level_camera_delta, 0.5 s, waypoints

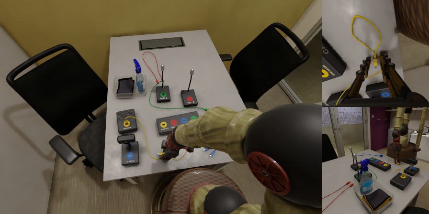R 22 821 217, -20 98 2, -14 -1 -99, 29. Base. Head 3 58. Camera 851, 0 85 53, 100 0 0

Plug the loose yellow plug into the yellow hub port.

R500507499500500500500 B500500500 E499500
